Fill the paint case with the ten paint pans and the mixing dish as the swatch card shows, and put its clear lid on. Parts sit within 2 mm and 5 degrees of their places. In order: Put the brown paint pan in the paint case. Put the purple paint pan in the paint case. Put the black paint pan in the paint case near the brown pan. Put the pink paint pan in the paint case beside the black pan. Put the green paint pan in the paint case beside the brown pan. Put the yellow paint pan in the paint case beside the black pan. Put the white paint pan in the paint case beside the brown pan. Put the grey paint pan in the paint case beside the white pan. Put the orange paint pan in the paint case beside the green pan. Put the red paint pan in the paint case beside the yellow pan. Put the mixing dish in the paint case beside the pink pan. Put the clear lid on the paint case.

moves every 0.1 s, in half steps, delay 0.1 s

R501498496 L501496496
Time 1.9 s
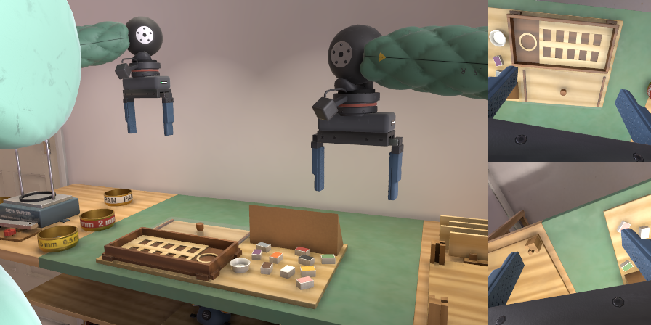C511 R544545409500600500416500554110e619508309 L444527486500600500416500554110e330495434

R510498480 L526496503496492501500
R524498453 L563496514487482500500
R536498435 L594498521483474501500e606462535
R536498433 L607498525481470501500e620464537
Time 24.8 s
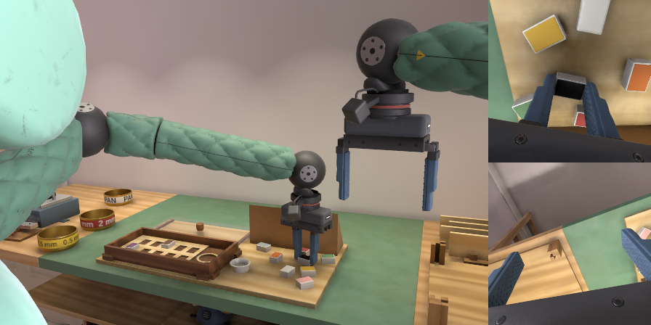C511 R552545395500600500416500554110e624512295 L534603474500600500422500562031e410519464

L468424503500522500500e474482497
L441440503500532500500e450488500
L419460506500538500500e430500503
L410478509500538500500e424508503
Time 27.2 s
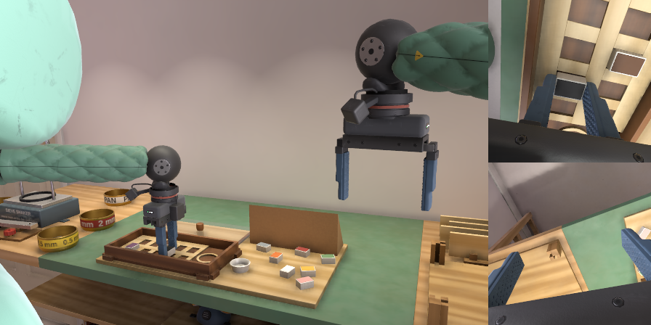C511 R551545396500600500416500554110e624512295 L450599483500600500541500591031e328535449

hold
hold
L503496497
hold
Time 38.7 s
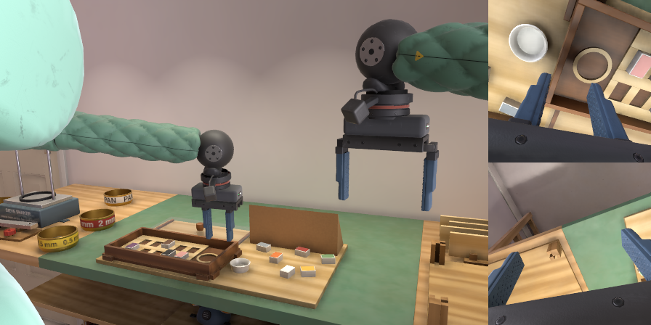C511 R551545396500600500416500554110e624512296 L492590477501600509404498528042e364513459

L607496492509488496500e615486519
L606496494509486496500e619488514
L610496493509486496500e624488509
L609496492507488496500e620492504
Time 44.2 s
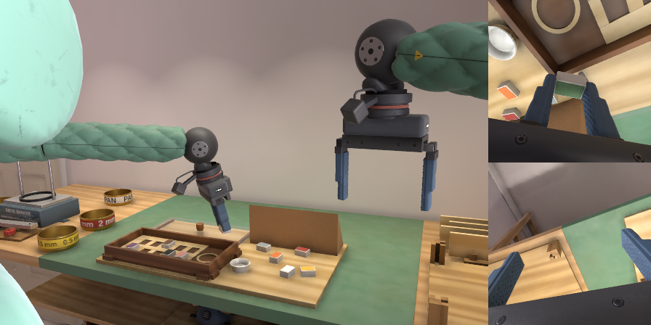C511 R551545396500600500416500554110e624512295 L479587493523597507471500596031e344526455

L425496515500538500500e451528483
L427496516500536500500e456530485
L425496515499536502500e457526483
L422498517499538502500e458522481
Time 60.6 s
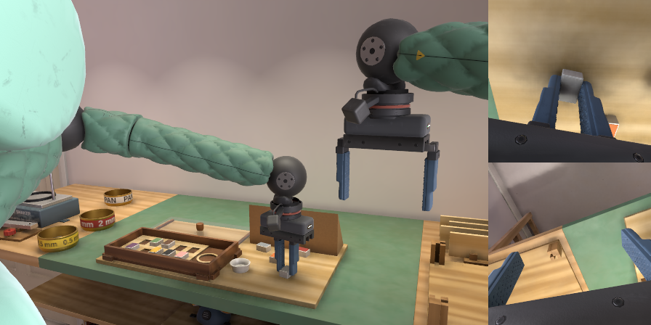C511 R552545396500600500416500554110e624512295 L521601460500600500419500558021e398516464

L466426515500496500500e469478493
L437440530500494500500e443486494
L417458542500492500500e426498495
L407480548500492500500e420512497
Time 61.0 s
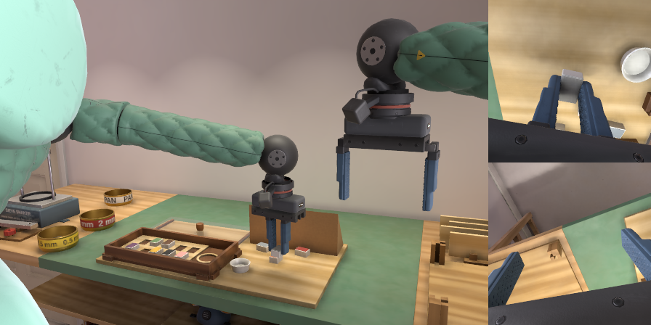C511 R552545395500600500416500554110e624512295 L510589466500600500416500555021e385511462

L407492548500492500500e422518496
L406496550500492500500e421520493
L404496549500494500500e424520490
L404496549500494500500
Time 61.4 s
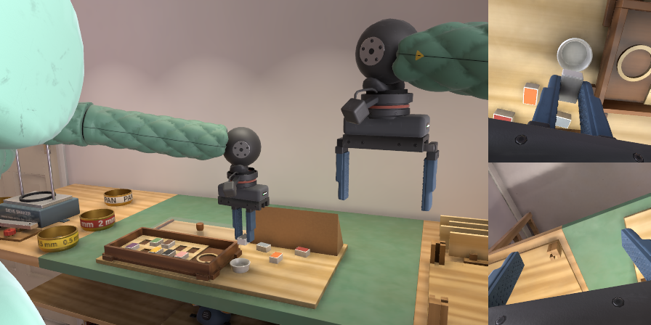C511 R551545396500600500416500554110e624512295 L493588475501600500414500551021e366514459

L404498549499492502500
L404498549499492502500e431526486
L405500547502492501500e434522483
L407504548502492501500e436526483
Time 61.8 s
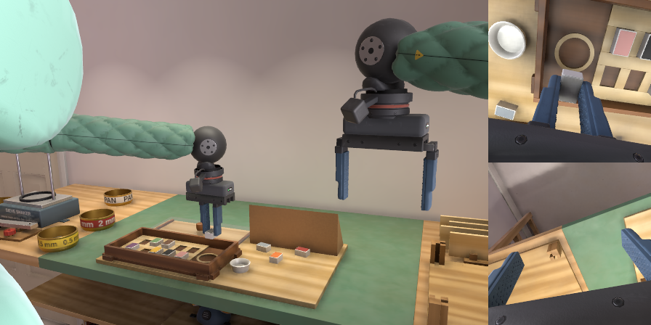C511 R551545396500600500416500554110e624512295 L473589486500600500411500546021e348519455

L414516544500492500500e448532487
L429532536500494500500e461532491
L461542520e485526500
L486544506e506518508
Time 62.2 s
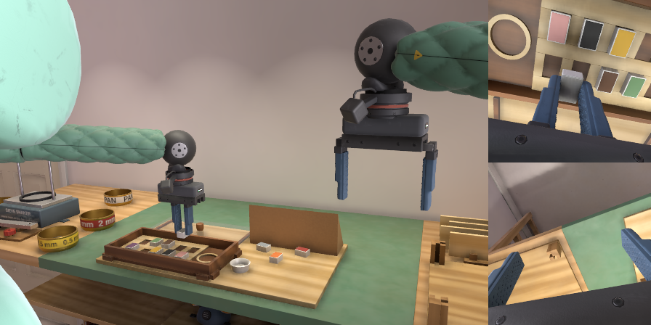C511 R551545396500600500416500554110e624512295 L455595495501600500409501542021e337526452

L501526498
L501506496
hold
hold
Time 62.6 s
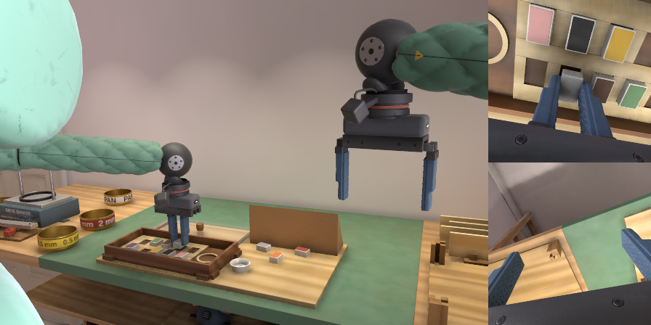C511 R551545396500600500416500554110e624512295 L455599495500600500409500542021e337527452

hold
hold
L503496497
L504496495
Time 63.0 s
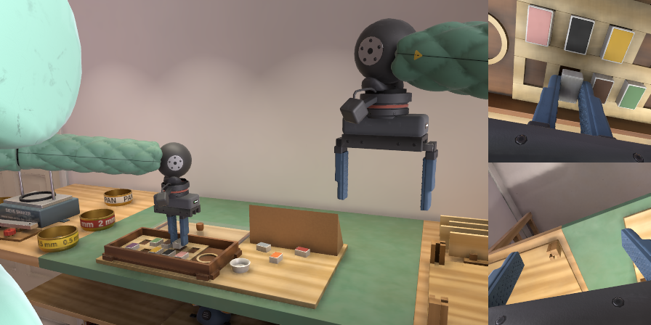C511 R551545396500600500416500554110e624512295 L456599495500600500409500542021e337527452

hold
hold
L501496498
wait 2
L501500498
L501504496
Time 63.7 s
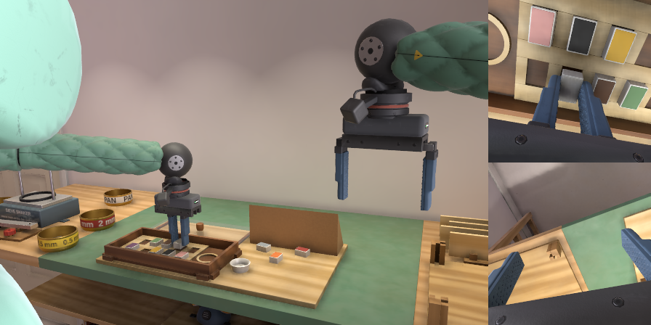C511 R551545396500600500416500554110e624512295 L456599495500600500409500542021e337527452

L501508496
L501508498
L501504498
hold
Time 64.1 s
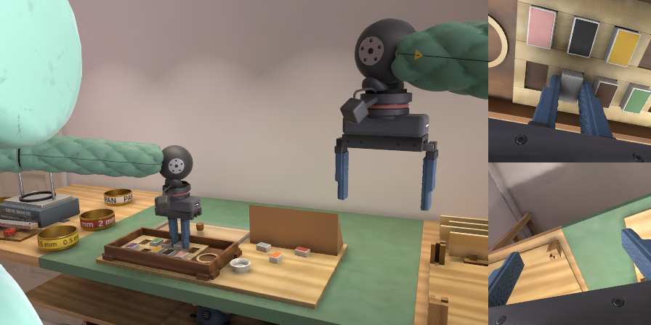C511 R551545396500600500416500554110e624512295 L456601495500600500409500542021e337527453

hold
L501498498500498500510
L501498498500498500506
hold
hold
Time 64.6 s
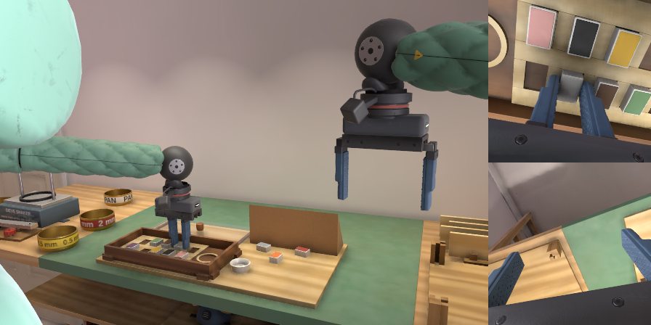C511 R551545396500600500416500554110e624512295 L456602495500600500409500541027e338527453

L501482498
L503452497502502499500
L524436497505504497515
L561444497512508495500e550468515
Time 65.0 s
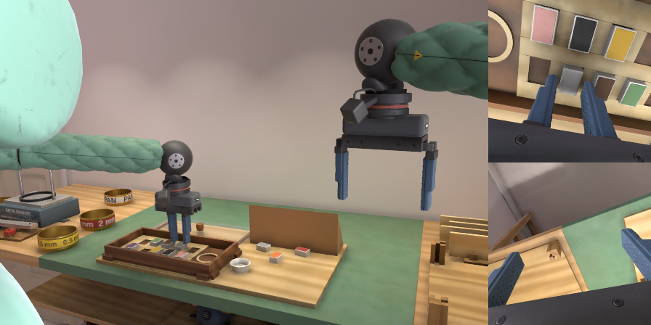C511 R551545396500600500416500554110e624512295 L458594495501600502409501543027e338525452

L592464498515512492500e572468523
L611478499517514490500e585476529
L613492500517512490500e587484530
L613494498518512489500e588488528
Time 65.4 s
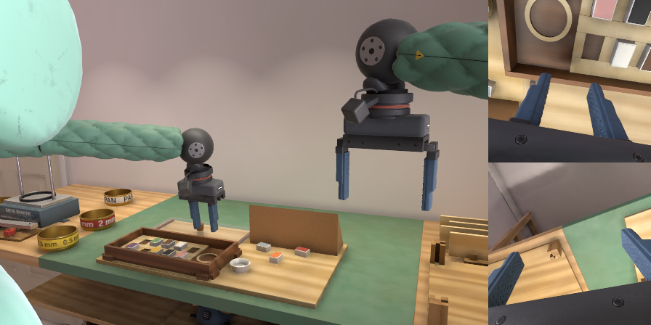C511 R551545396500600500416500554110e624512295 L482590495509599514414500551042e353519457

L609498497516512488500e591490524
L612500495518514489500
L601508498517512490500
L584520498515510490500
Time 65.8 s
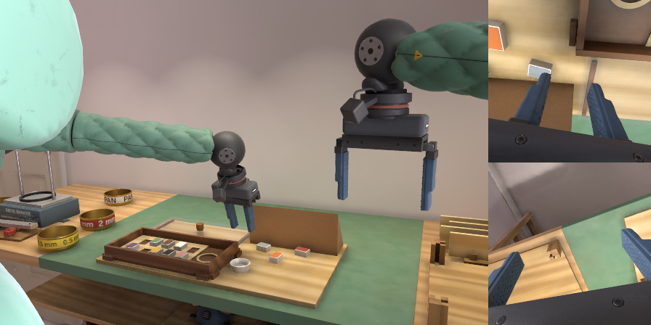C511 R551545396500600500416500554110e624512295 L504591495517595524419500559042e369517461

L556524500510508493500e554510514
L525512499506504495500e531504507
L504500499e515506504
hold
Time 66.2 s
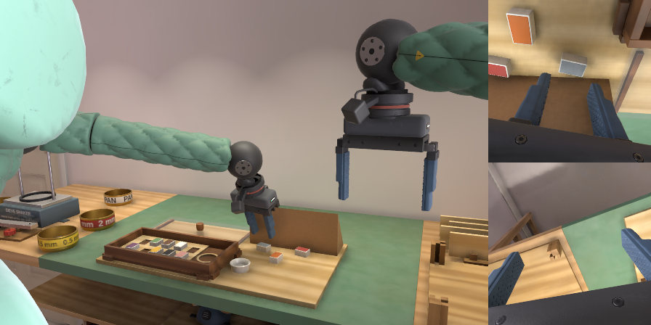C511 R551545396500600500416500554110e624512295 L510594495521594527421500561042e375517462

hold
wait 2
L496498499
L496498499
hold
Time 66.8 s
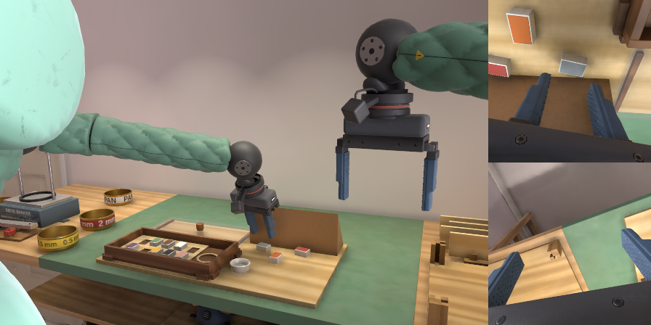C511 R551545396500600500416500554110e624512295 L509594495521594527421500561042e374518462

hold
L499518498
L499538498
L498542499
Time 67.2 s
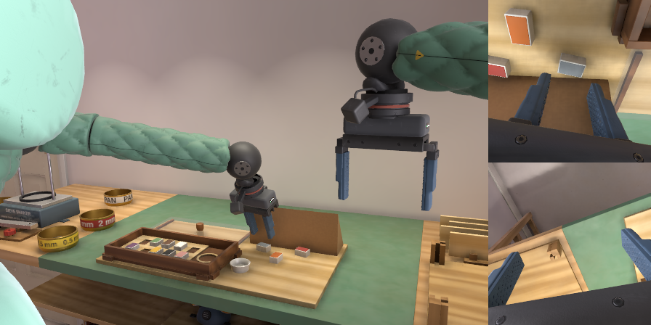C511 R551545395500600500416500554110e624512295 L509597495521594527421500561042e375520463

L498528499500500500484
L498512499
hold
L498496499
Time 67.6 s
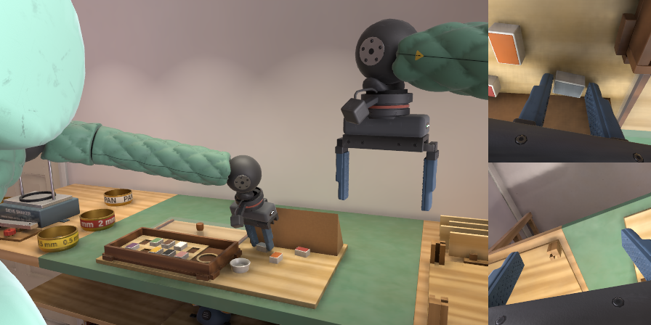C511 R551545396500600500416500554110e624512295 L509603496521594527421500561031e375522464

hold
L499498498500500500494
hold
L499496498
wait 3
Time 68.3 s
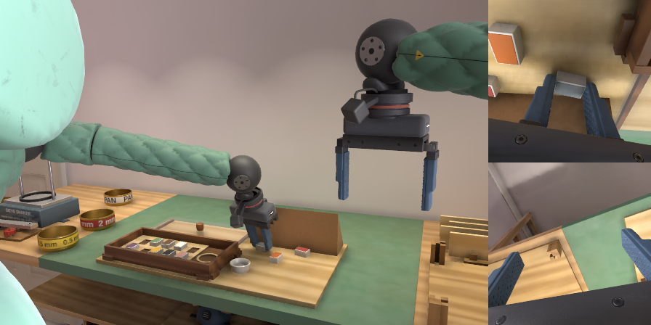C511 R551545396500600500416500554110e624512295 L509603496521594527421500561031e375522464

L499468498500504500500e506494500
L499442498500510500500e499484496
L488434497501522498500e483488493
L478450496500534500500
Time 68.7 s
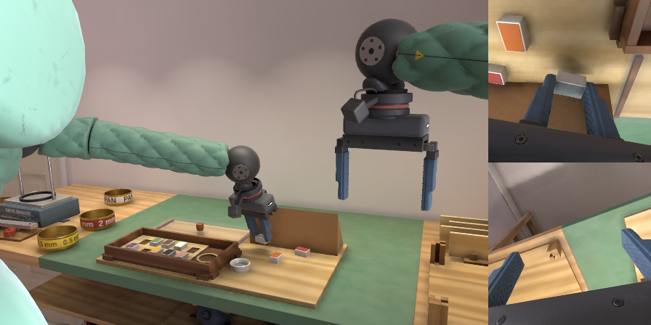C511 R551545395500600500416500554110e624512295 L507593495524594525428500569031e372519462

L466462496500538500500
L457474496500538500500
L452482494500540500500
L450488492500540500500e452522492
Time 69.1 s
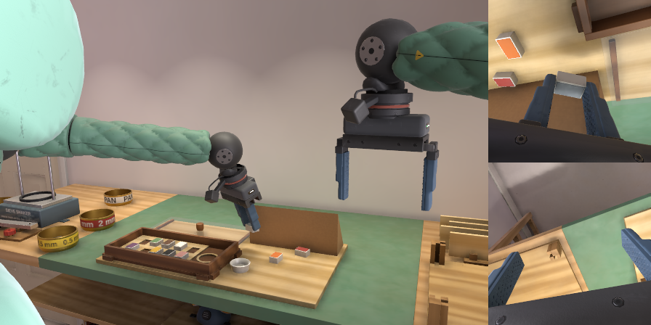C511 R551545396500600500416500554110e624512295 L500588495529594518448500585031e360522460

L448492493500540500500e450524492
L448492493500540500500e455524491
L448496491500540500500
L448498491500540500500
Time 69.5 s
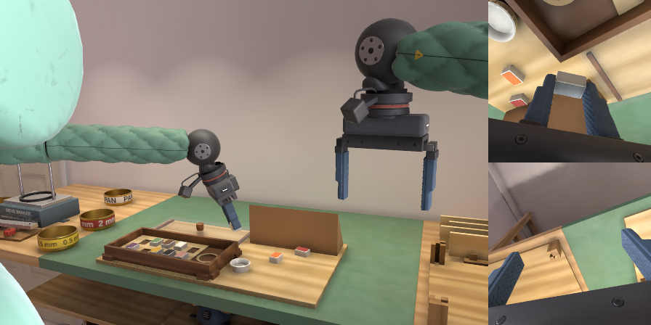C511 R551545396500600500416500554110e624512295 L487587493534594508478500598031e348526457

L448498493500538500500
L450498494500538500500
L450498494499538502500e471518492
L448500493499540502500e475520493
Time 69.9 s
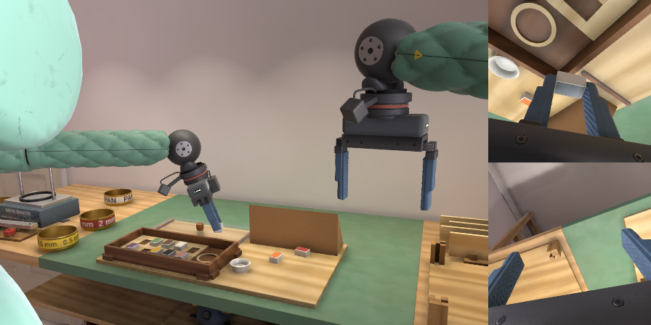C511 R551545396500600500416500554110e624512295 L478588492534594499503500600031e338532454

L448502491500540500500e477522493
L448508491500540500500e474520490
L454514493500538500500
L462524493500536500500
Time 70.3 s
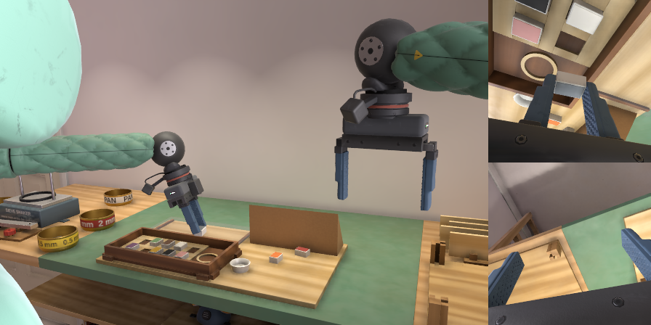C511 R551545396500600500416500554110e624512295 L466591491532594488535500594031e331536451

L478538496500524500500
L490546497
L499530498
hold
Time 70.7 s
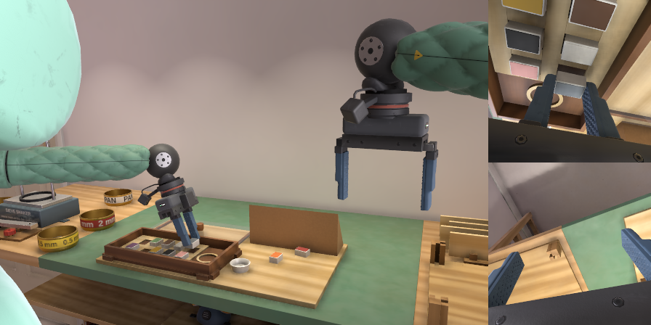C511 R551545396500600500416500554110e624512295 L464599491531594485542500591031e330540451

hold
hold
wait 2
L503496497
hold
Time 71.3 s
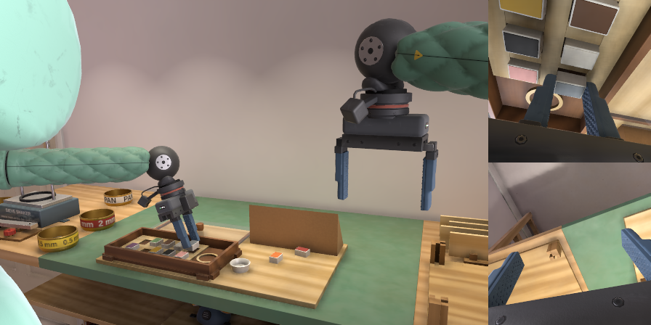C511 R551545396500600500416500554110e624512295 L464598491531594486541500591031e330540451

hold
hold
L501498498
L501502498
L501508498
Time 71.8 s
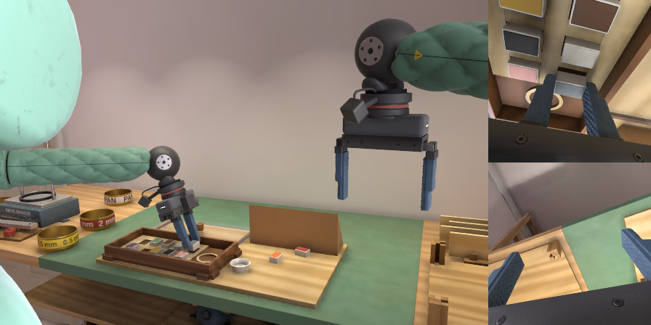C511 R551545396500600500416500554110e624512295 L464599491531594486541500591031e330540451

L501510498
L499506498
hold
hold
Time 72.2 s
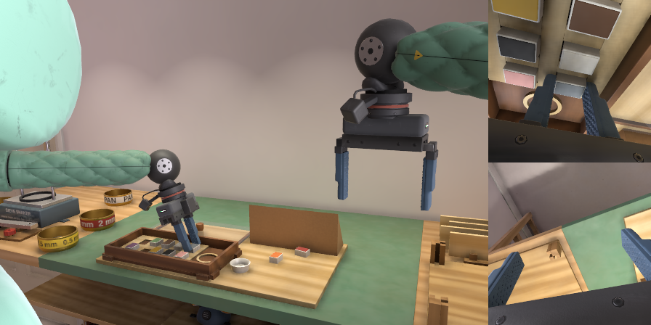C511 R551545396500600500416500554110e624512295 L464601491532594486541500591031e330541451

hold
L501496496500500500510
L501496496500500500509
hold
hold
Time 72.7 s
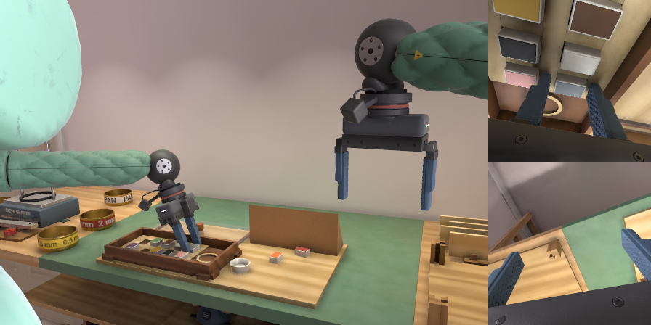C511 R551545396500600500416500554110e624512295 L464601491532594486541500591041e330541451

L502480499501500502500e513486506
L507450498e521478508
L530434490504502507500e541464516
L566450482507504512500
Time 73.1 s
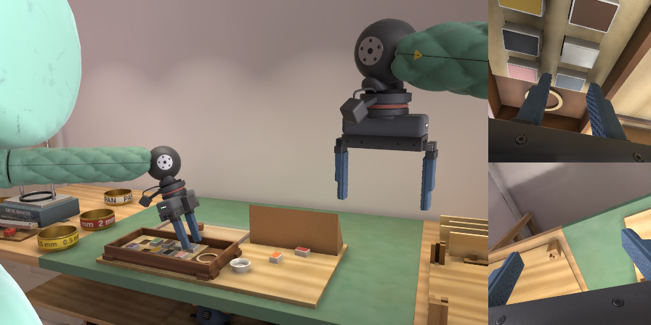C511 R551545396500600500416500554110e624512295 L466593490529595487542500591040e332537452

L597468474510506517500
L606488473510504517500e624460545
L608494473510504517500e632456539
L603496474510504517500e634462533
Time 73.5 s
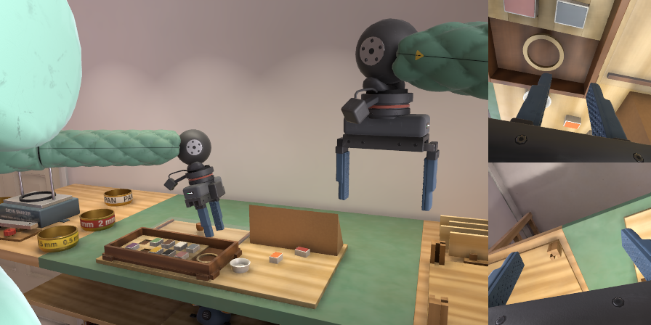C511 R551545396500600500416500554110e624512295 L488590486517598492545500589040e356527460

L606498473510506515500e638470528
L606502473508506515500e642474521
L595512476508504515500e635480515
L580524477508504515500
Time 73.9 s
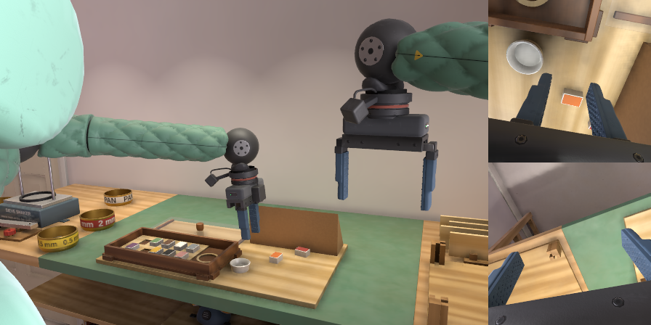C511 R551545396500600500416500554110e624512295 L510591480504600497548500588040e383520464

L550524485505502510500
L521512494
hold
hold
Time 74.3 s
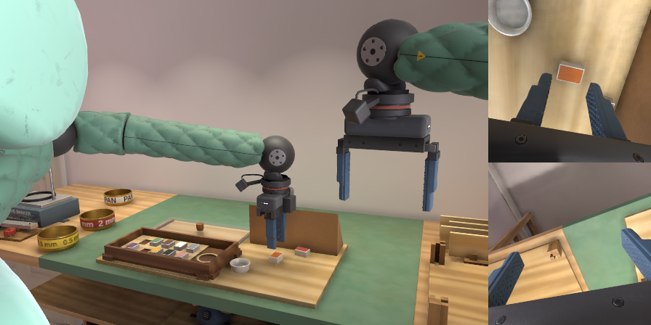C511 R552545395500600500416500554110e624511295 L517595479500600500549500587040e392520465

hold
hold
hold
L496498501
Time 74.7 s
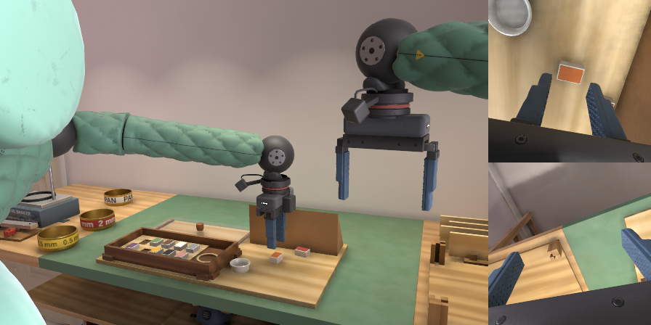C511 R552545395500600500416500554110e624511295 L517595479500600500549500587040e392520465

hold
hold
hold
hold
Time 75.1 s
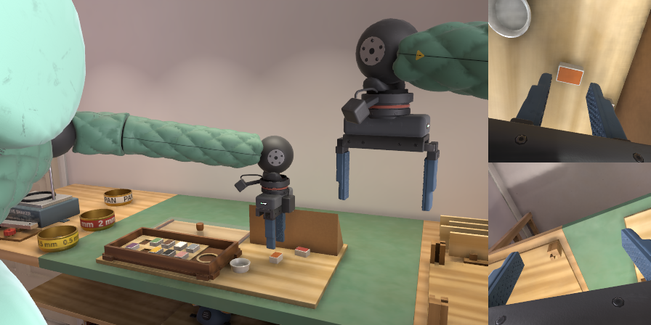C511 R551545395500600500416500554110e624511295 L516595479500600500549500587040e392520465

L499520498
L498540499
L496542499e515522506
L498528499502500501486
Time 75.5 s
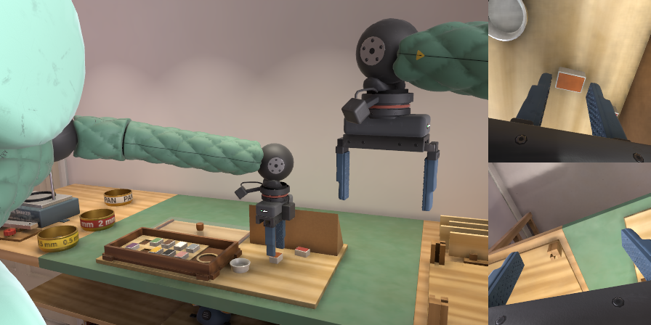C511 R552545396500600500416500554110e624512295 L516602479500600500549500587040e392522466

L499512498
L497502495
hold
hold
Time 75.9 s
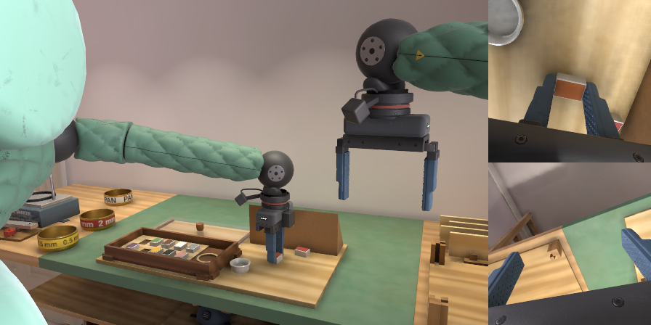C511 R551545395500600500416500554110e624512295 L516603479499600500549500587031e392523466

L500498500501500498494
hold
L498498499
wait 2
L496466499
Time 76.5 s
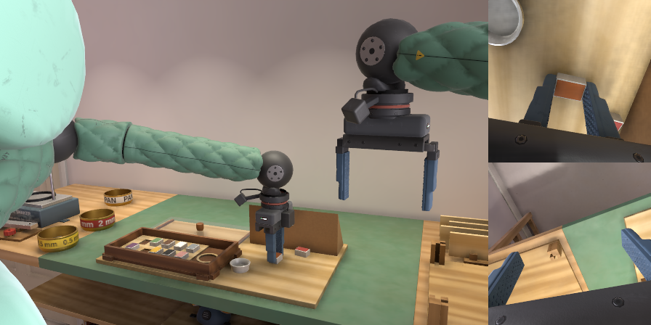C511 R552545395500600500416500554110e624512295 L516603479500600501549499587031e392523466

L489434501
L461424512e471478492
L429440521500498500500e444486492
L404460528498496499500e423500492
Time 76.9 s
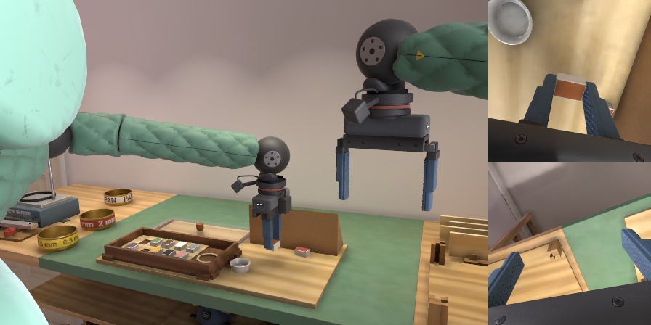C511 R552545395500600500416500554110e624512295 L508590481500600501548499587031e383518464

L397482532e421510492
L394494536499496502500
L395496532
L392496533e417522484
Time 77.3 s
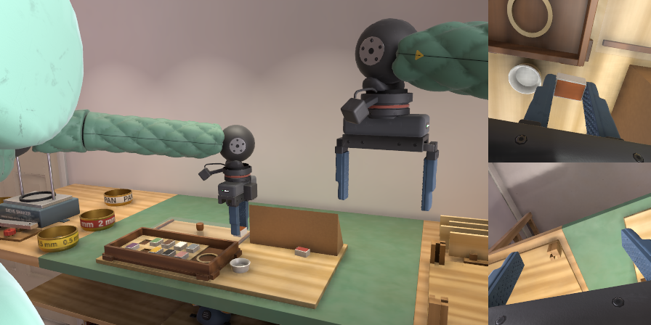C511 R551545396500600500416500554110e624512295 L486588488500600500546500589031e363521461

L390496533500498500500e418522480
L393496531500496500500e423524479
L395498532e427526479
L394498534499496502500e428524475
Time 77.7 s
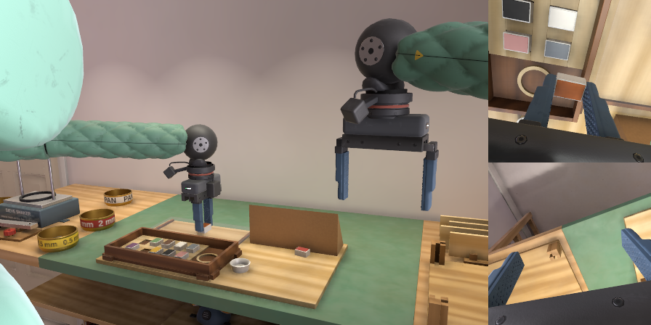C511 R551545396500600500416500554110e624511295 L466588495501600500545500589031e343525455

L395498532e433526474
L392498533502496501500e435530473
L397502530e439528472
L404514528500498500500e447530474
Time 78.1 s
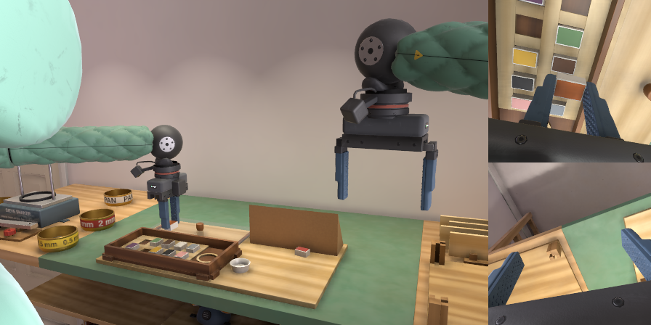C511 R551545396500600500416500554110e624512295 L444589502500600500543500590031e327531447

L415528525499498502500
L450542515
L482546505
L501530498
